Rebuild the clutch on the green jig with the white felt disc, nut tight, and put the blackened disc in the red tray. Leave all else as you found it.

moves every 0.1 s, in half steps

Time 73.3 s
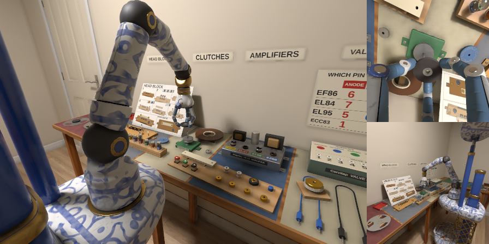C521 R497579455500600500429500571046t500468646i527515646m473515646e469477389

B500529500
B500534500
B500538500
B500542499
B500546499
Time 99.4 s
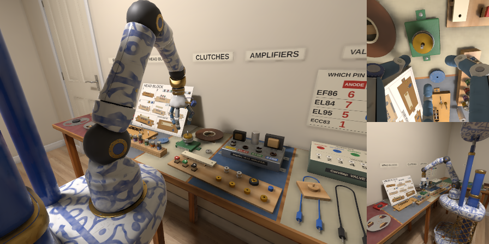C521 R490579457500600500406500466069t500458647i536521646m463521647e475477386

R402502539500476500500
R409522535500476500500
R419546532501476502500
R440566524501478502500
R461578513501480502500
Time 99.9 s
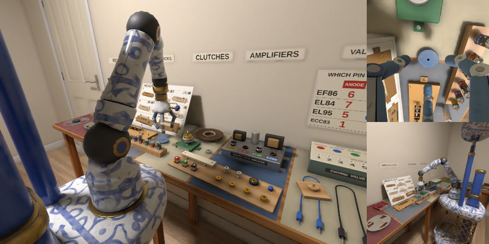C521 R469590465500600500416500446069t500458647i536521646m463521647e471481396

R481570507500482500500
R494550501500488500500
R497526499
R500510500503498501500
hold
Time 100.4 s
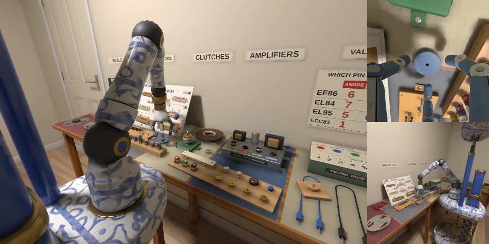C521 R468600466500600500420500440069t500458647i537521646m463521647e473486402

R500500500500500500500
R500500500
hold
R500506500
R500520500t500501500
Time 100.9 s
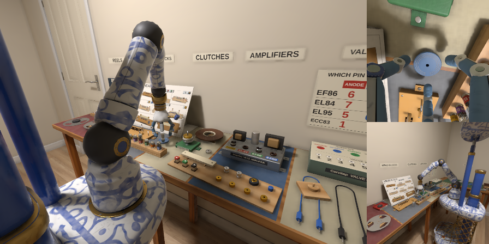C521 R468601466500600500420500440069t500458647i537521646m463521647e473486402

R500528500t500505500i496498500m505497500
R500528500m509495500
R498520501t500505500i496498500m504498500
Rt500506500i496497500m504497500
Ri496497500m503498500
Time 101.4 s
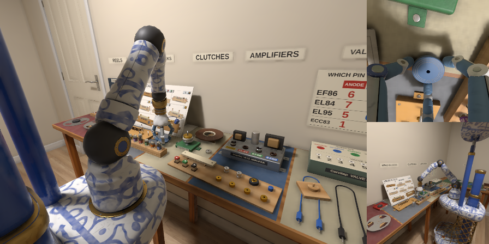C521 R468606466500600500420500440056t500465647i532519647m469518647e474489405

Ri496497500
Rt500504499i495497499m505497499
Rt500510497i489493496m512493496
Rt500515495i482490493m518490493
R500492500t500515495i482490493m518490493
R500478500
R502456499500504500500
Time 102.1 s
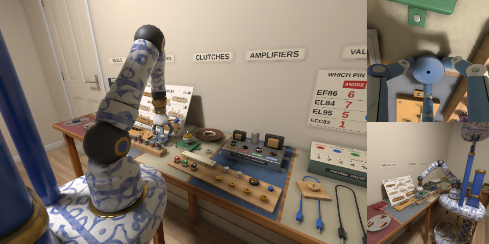C521 R468604466500600500420500440052t500467646i530518646m471517646e473488404

R505434497500510500500
R515418494500516500500
R528410488500520500500
R549422480500522500500
R568440474498522501500
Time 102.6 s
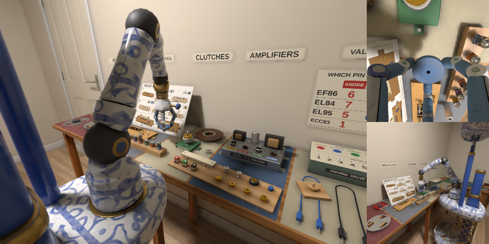C521 R474583463500600501412501453052t500467646i530518646m471517646e472479392

R583466467498522501500
R594486463500524500500
R590502463500522500500
R578510468499520498500
R557516475499514498500
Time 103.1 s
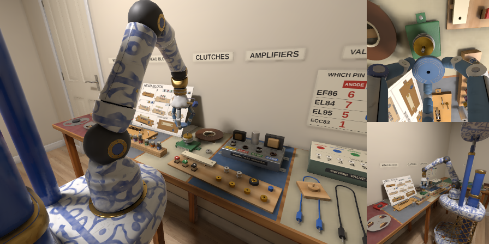C521 R496580454500600500404500472052t500467646i530518646m471517646e477477385

R533518485500510500500
R515514494
R504506500
R500500500499500498500
R500500500
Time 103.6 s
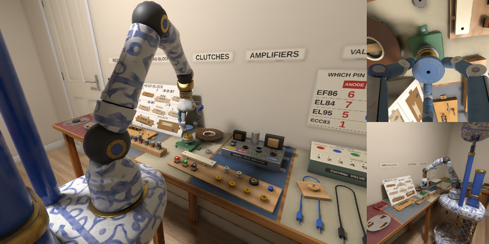C521 R501583452500600500403500476052t500467646i530518646m471517646e478478385

hold
R501502502
R503506501
R503510501
R502510499
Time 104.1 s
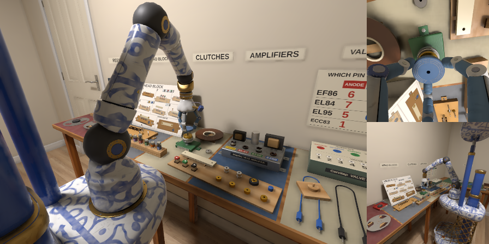C521 R501584452500600500403500476052t500467646i530518646m471517646e479479386

R500510500
R500512500
R500512500
R500510500i483489494m518490493
R500510500
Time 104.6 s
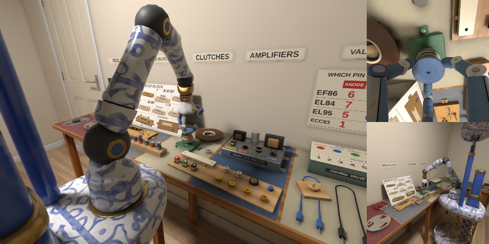C521 R501587453500600500403500476052t500467646i530518646m471517646e480480387

R500512500
R502512499
R500512500
R500508500
hold
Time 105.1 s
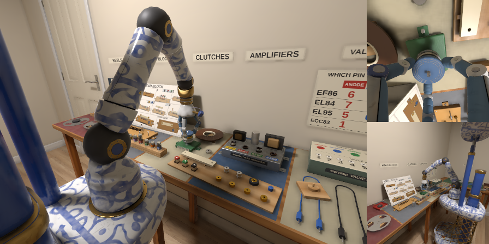C521 R501590453500600500403500476052t500467646i530518646m471517646e481481389

hold
Rt500510497i487492496m514492495
Rt500504499i496497499m505497499
Rt500499500i501500500m499500500
Rt500499500i501501500m499501500
Rt500498500i501501500m499501500
Rt500498500i502501500m498501500
Rt500494500i505502500m495503500
Rt500494500i505502500m495503500
Ri503501500m496502500
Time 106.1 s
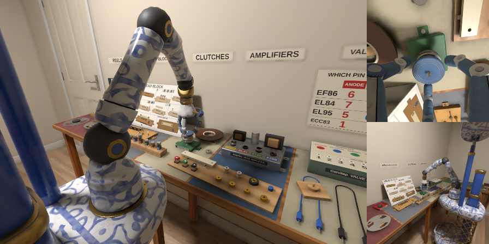C521 R501590453500600500403500476066t500459647i536521646m465521647e481481389

hold
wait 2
R500496500
R500484500
R501472497t500503500i498499500m502498500
R504460495500498500500t500508500i493496500m507496500
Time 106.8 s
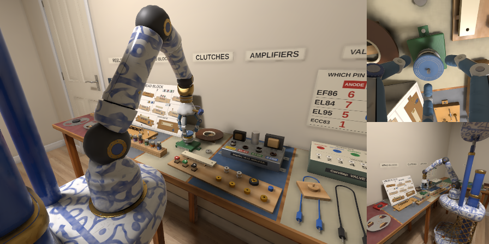C521 R501587452500600500403500476067t500459647i536521646m464521646e480480387

R511456491500494500500t500512500i490494500m510494500
R532462476500486500500t500511500i490494500m510494500
R552474458498478501500t500502499i497499499m503498499
R570490445498472501500t500507498i491495497m509495497
R577506438500470500500t500502500i497499500m502499500
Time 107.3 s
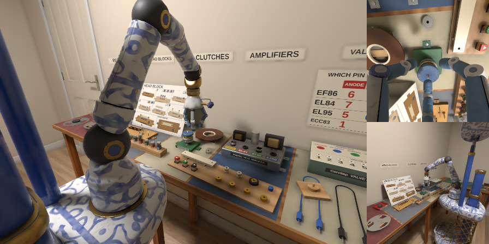C521 R511579444500600500408500461044t500470646i526515645m475515646e481477380

R571532444500470500500t500505499i495497499m506497499
R554554454500472500500t500499501i502501502m498501502
R537572471500472500500t500502500i498499500m503498500
R520576483500474500500t500507498i491495497m509495497e534526519
R509562492499480498500t500499501i501500501m499501501e524522521
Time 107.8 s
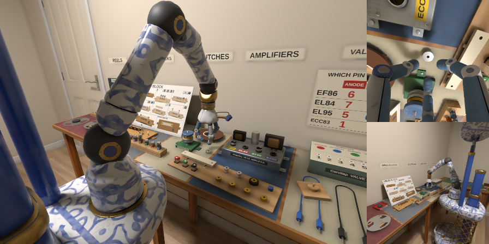C521 R524594434499600500421500439032t500475645i521512645m480512645e491481378

R501542497499488498500m496502501
R499520498
R500506500502498499500
Ri501501500
R500498500500500500500
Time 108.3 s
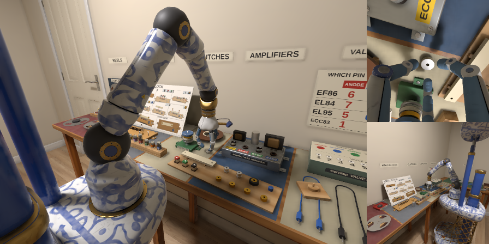C521 R525600433500600500425500434039t500473647i524513647m476514646e493483380

hold
hold
R500512500
R500526500t500503500i497499500m502499500
R498530501t500506500i493496500m507496500
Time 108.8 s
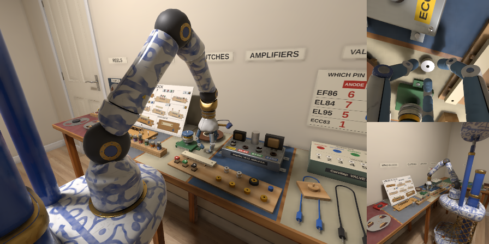C521 R525602433500600500425500434039t500473647i524514647m476513646e494485381

R498526501i496497500m509495500
R498514501t500506500i495497500m504498500
Rt500503500m502499500
R500500500t500505498i494497497m505497497
Rt500508496i488493494m511493494
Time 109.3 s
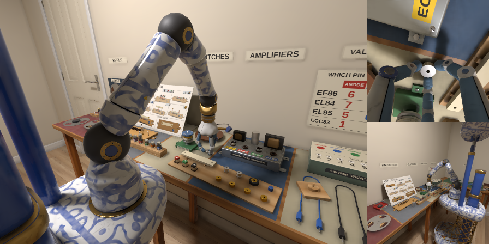C521 R524606434500600500425500434025t500479647i518511647m483510647e495486382

Rt500512494i484491491m516491491
Rt500509496i488493494m512493494
R500496500m511494495
R500484500
R500464500
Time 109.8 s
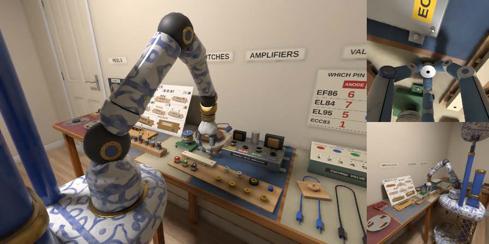C521 R525605434500600500425500434023t500481646i517510646m483509646e495486382

R497436502500490500500
R492414507500480500500
R480404517500476500500i488493494m513494494
R462410530500476500500t500510496i486492493m514493493
R441436546498474501500t500512495i484491492m516492492
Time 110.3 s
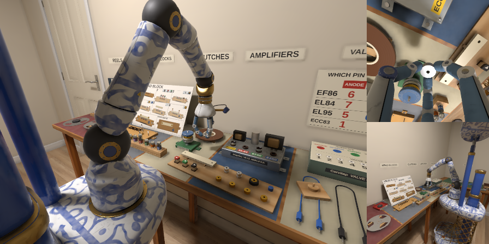C521 R520583437501600501436501423023t500481646i517510646m484509646e486478376

R425466558498474501500t500512494i483490491m516491491
R423492562500476500500
R430508555500478500500
R451518538501482502500
R473522521501488502500t500507497i488493495m511495495
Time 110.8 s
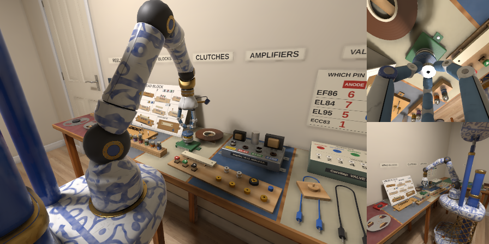C521 R502581451500600500454500411022t500481646i517510646m484509646e483479382

R488514507
Rt500508497
Ri488494494
hold
hold
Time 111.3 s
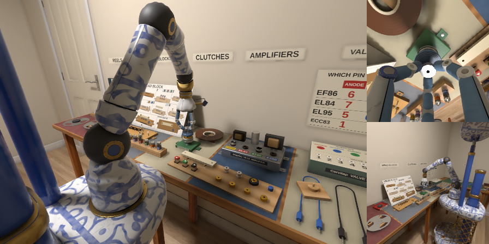C521 R501583452500600500456500410023t500481646i518510646m484509646e483479383

R503502501
R503506501
R500510500
R500510500
R500508500
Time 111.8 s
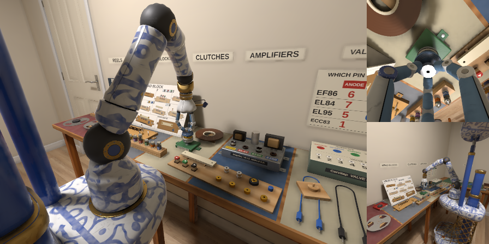C521 R501585452500600500456500410023t500481646i517510646m484509646e484480384

R500508500
hold
R500500500t500509496i486492493m513493493
Rt500510495i485492492m515492492
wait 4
R502500499500508500500m514493493
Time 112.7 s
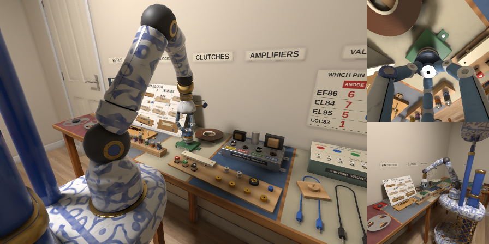C521 R501585452500600500456500410022t500481646i517510646m484509646e484480384

R502500499500546500500t500507497i488494494m511494495
R502500499500588500500t500508497i487493494m512494494
R502500499500610500500t500510496i485493493m514493493
R500500500500614500500t500511495i484492492m516492492
R500500500500614500500t500512495i483491491m517491491
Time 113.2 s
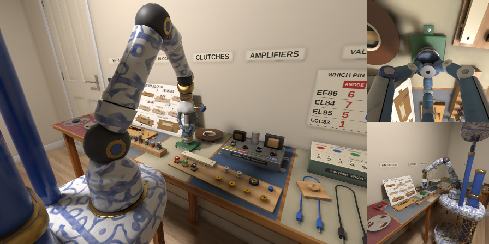C521 R501586452500600500407500464023t500481646i517510646m484509646e480479386

R500500500500614500500
R500500500500614500500
R500500500500614500500
R500500500500614500500
R499500498500612500500
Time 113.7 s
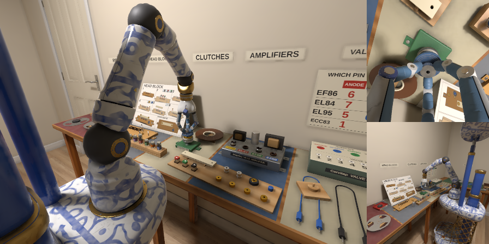C521 R501586452500600500423500563022t500481646i517510646m484509646e474478389

R499498498500612500500
R499498498500612500500
R500500500500614500500
R500500500500614500500
R500498500500614500500
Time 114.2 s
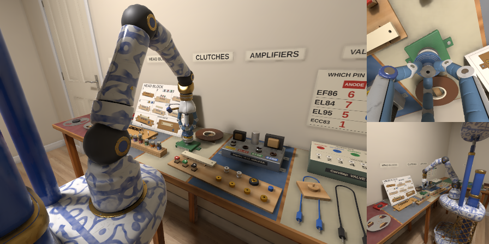C521 R501586452500600500515500599022t500481646i517510646m484509646e469478392

R498498501500614500500
R498500501500614500500i482492490m516491491
R498500501502614499500
R498498501502614499500
R500498500500614500500
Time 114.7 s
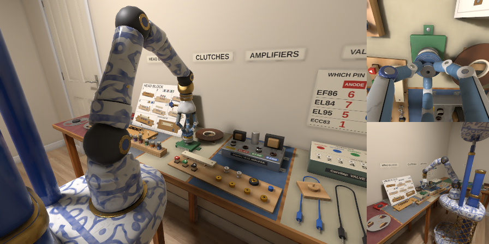C521 R501586452500600500593500536022t500481646i517510646m483509646e464478394

R500500500500612500500
R500498500500614500500
R500498500500614500500e471506515
R500498500500614500500
R500498500499614498500
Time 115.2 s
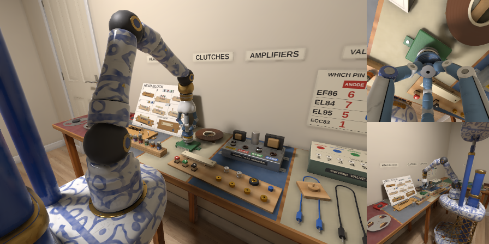C521 R501586452500600500578500437022t500481646i517510646m484509646e457480398

R500500500499614498500
R500498500502614499500
R500498500502614499500
R500498500500614500500
R499498498500606500500t499509496i487494494m513494494
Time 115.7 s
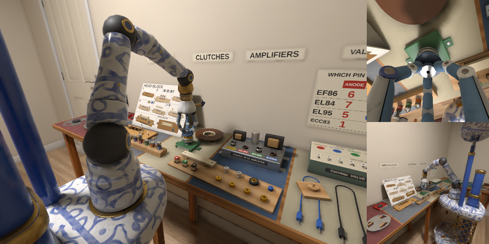C521 R501586453500600500484500401022t500481646i517510646m484509646e451482402

R499500498500566500500t500503499i495498498m505498498
R499498498498526501500t500499500i500501500m499500500
Rt500499500i501501500m499501500
Rt500499500i501501500m498501500
R500500500t500498500i501501500m498501500
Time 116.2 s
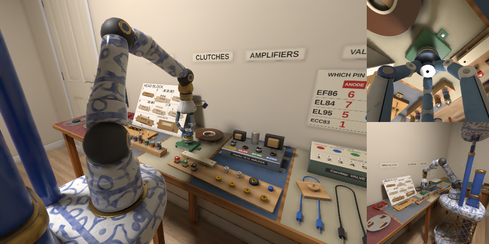C521 R501585453500600500456500410028t500478647i519511646m481511646e449483403

Rt500498500i502502500m497501500
Rm498501500
Rt500498500m498501500
hold
Ri501500500m499501500
Rt500499500
Rm499501500
hold
Ri501500500
R500500500500494500500
R500500500500456500500
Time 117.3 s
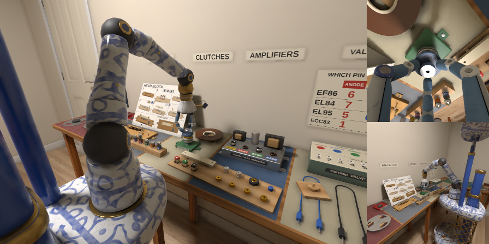C521 R500586453499600500458500409035t500475647i522512646m478512646e449483403

R502498499502416499500
R502498499502396499500
R499500498500394500500
R500500500500396500500
R500498500500394500500
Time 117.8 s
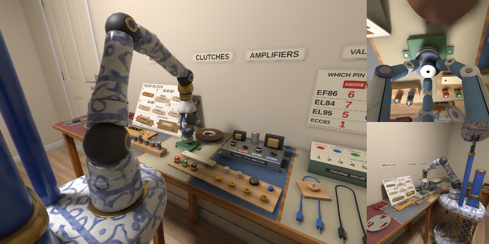C521 R501586452500600500543500410035t500475647i522512646m478513646e455480399

R500498500500394500500
R500500500500394500500
R500500500500394500500
R500500500500394500500
R500498500500394500500
